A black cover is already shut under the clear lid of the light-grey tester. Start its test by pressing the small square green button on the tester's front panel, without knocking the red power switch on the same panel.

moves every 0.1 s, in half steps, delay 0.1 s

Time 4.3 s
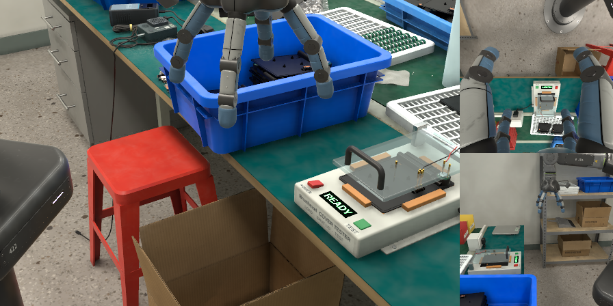C532 R504575410500600500527500596150t500414647i586500647m500586647r414500647e415528391

hold
Rt500508503i496500502m500496502r504500502
Rt500537510i481501507m500481507r519501507
Rt500569507i458503510m499458510r542502510
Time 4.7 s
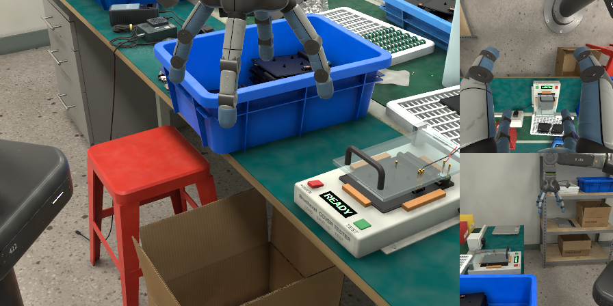C532 R504575410500600500527500596150t500418648i584500648m500584648r416500648e415528391

Rt500592490i446504508m499446508r554503508
Rt500580476i450503502m499450502r550502502
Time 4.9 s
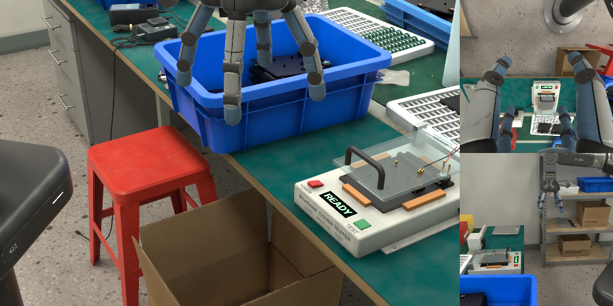C532 R504575410500600500527500596084t500462657i562502655m500562655r438501655e415528391

Rt500548478i468502499m500468499r532501499
Ri490501499m500491499r510500499
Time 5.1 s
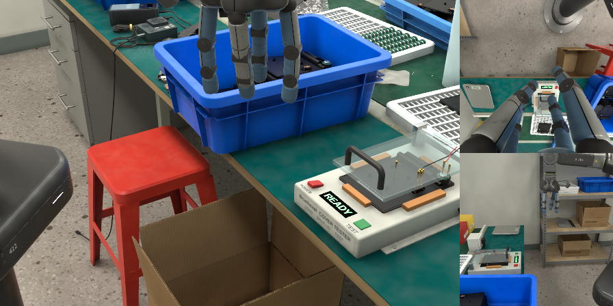C532 R504575410500600500527500596015t500506646i537504657m499537657r463503657e415528391

Rt500504497i497500499m500496499r503500499
Rt500499500i495499492m500491491r507499492
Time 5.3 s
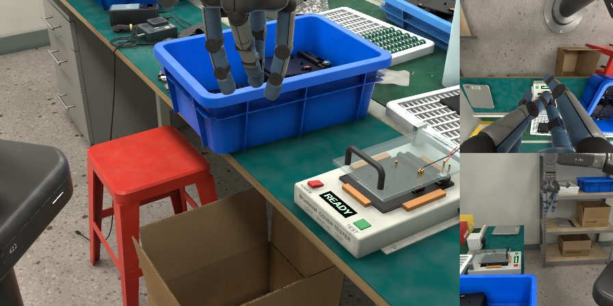C532 R504575410500600500527500596000t500521637i525504656m499529657r475503656e415528391

Rt500490505i493497475m501489473r507498474
Rt500479511i499496458m501492457r503498458
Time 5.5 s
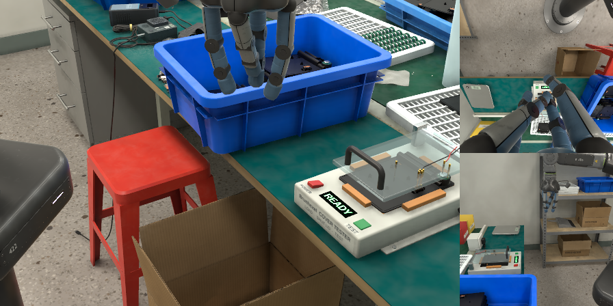C532 R504575410500600500527500596000t500521637i520504652m499525653r481502652e415528391

Rt500479511i506497462m501498459r493498461
Rt500480510m501495471
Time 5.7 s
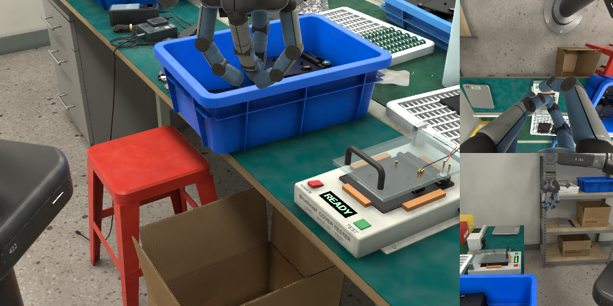C532 R504575410500600500527500596000t500512641i515501625m500524632r485501625e415528391

Rt500494501i504500491m500503487
Rt500498500i503500497m500503496
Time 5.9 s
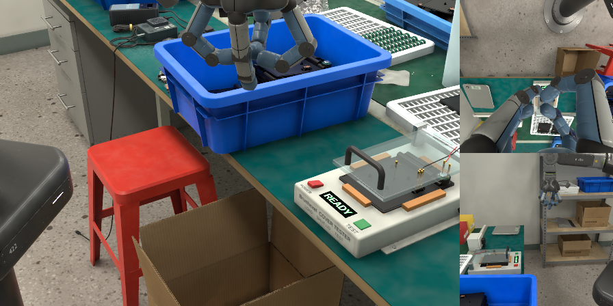C532 R504575410500600500527500596005t500501647i521500611m500521612r479500610e415528391

Rm500501497
R509512505501498496500
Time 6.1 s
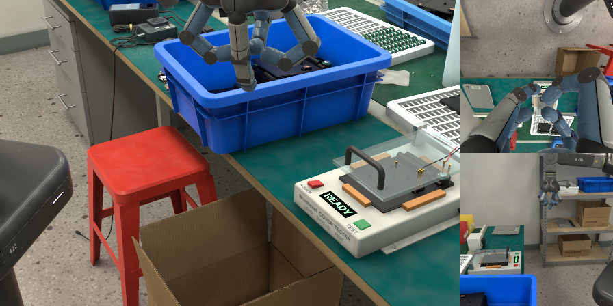C532 R504575410500600500527500596006t500500646i522500609m500523610r478500609e415528391

R526530516501494492500m500500499
R545554528502490484500
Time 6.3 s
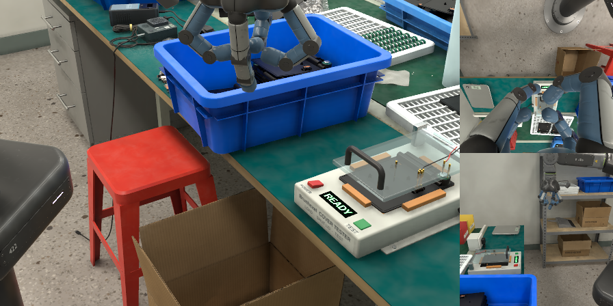C532 R505576410501600500527499596007t500500647i523500609m500523609r477500609e416528391

R561572539501486480500
R569586544502484474500
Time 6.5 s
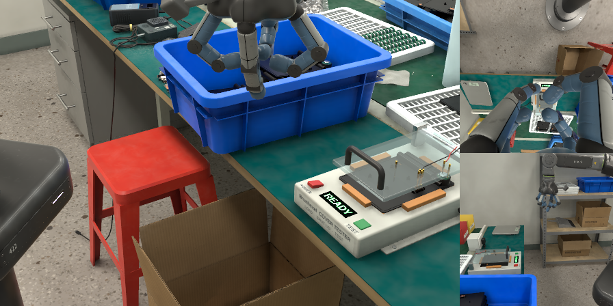C532 R509581413506600501524498597007t500500647i523500609m500523608r477500609e418530389

R574592547502484474500
R575594545504484472500
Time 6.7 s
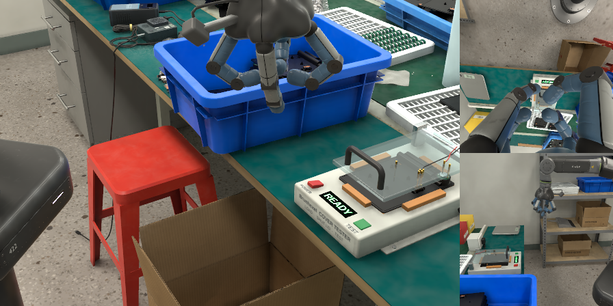C532 R515589417513599502519496598007t500500647i523500609m500523608r477500609e421532388

R575596545504482472500
R571600544504482472500
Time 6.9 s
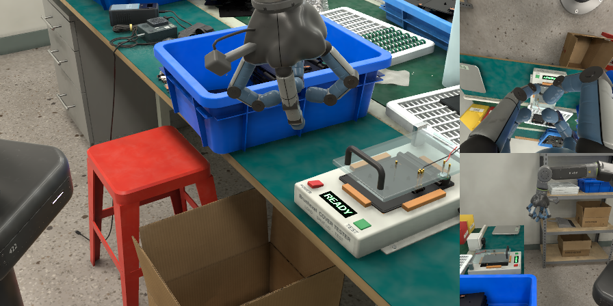C532 R520595420519598503515494599007t500500647i523500609m500523608r477500609e422534388

R569602542502482472500
R567604540502484470500
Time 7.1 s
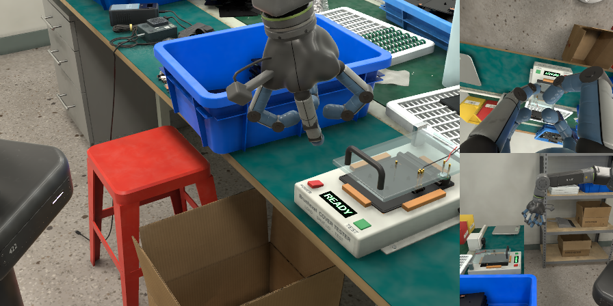C532 R529606425528596506507492599007t500500647i523500609m500523608r477500609e428539386

R565604539502484470500
R558600536504484472500
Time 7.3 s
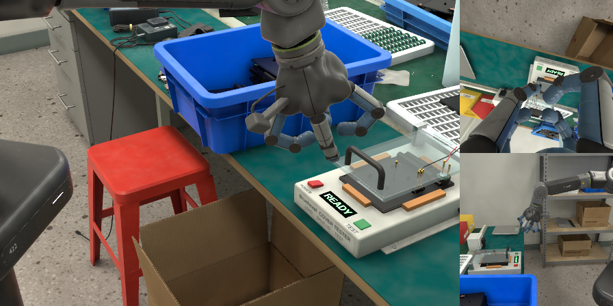C532 R533612427534594507503491600007t500500647i523500609m500523608r477500609e430540385

R548592529503484476500
R537576521503488480500
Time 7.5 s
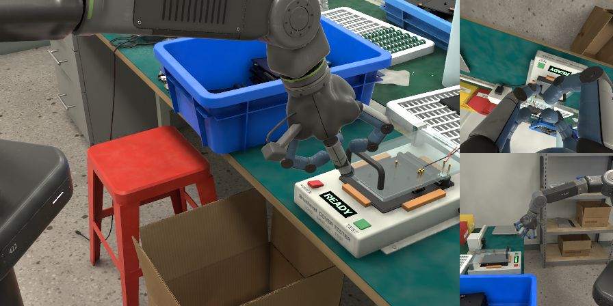C532 R540623431542590511496490599007t500500647i523500609m500523608r477500609e435546384

R526558514502492486500
R517536508501494490500
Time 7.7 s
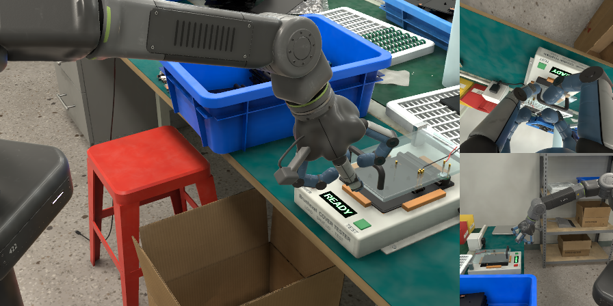C532 R543630433547588513492489599007t500500647i523500609m500523608r477500609e437549384

R509520505
hold
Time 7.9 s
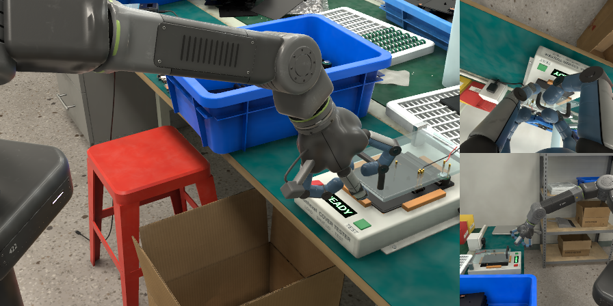C532 R545633434549586514490489599007t500500647i523500609m500523608r477500609e438550384

hold
hold
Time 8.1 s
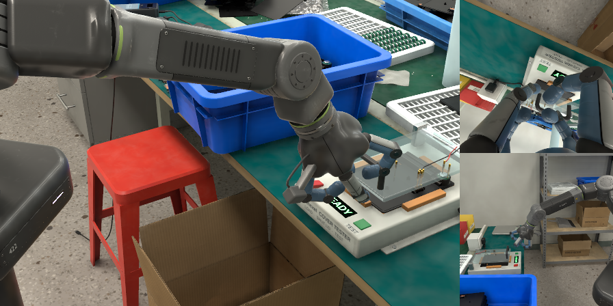C532 R545633434549586515490489599007t500500647i523500609m500523608r477500609e438550384

R502520500
R504540501
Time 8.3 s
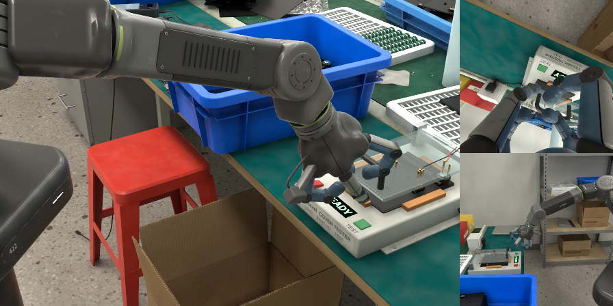C532 R545633434549586515490489599007t500500647i523500609m500523608r477500609e438550384

R504550501
R502546500
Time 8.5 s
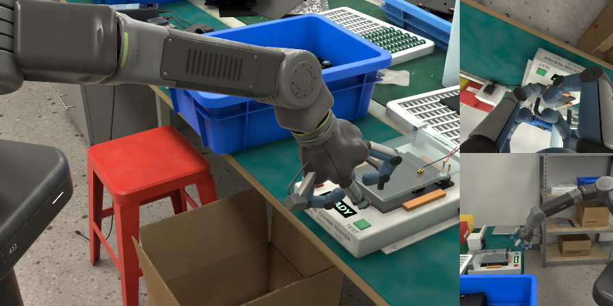C532 R545638435549586515490489599007t500500647i523500609m500523608r477500609e440552384

R502536500e511506508
R500530498e509502507
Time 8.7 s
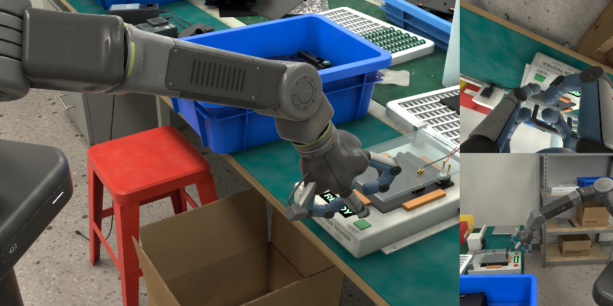C532 R545642435549586515490489599007t500500647i523500609m500523608r477500609e441553384

R500522500e507502507
R500520500e506504503
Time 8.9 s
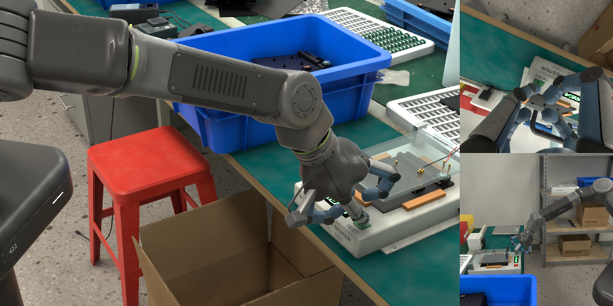C532 R546644434549586515490489599007t500500647i523500609m500523608r477500609e442553385

Re504504501
R498512502t500499501
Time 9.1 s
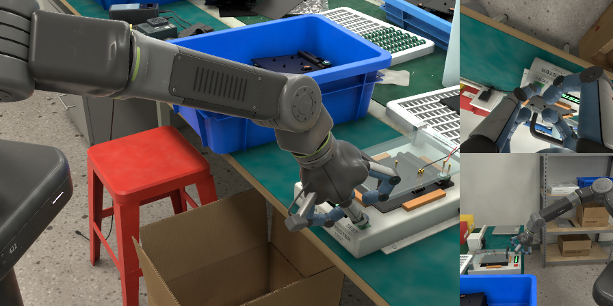C532 R546644434549586515490489599005t500502645i523500609m500523608r477500609e442553385

hold
Rt500497502
hold
R498506502t500495503
R496488501
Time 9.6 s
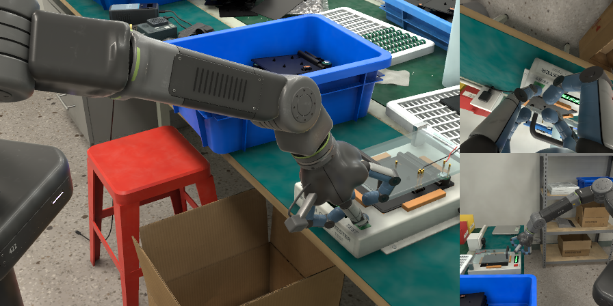C532 R546644434550586515490489599004t500503645i523500609m500523608r477500609e442553385

R492462499t500495503
R485428492t500496502
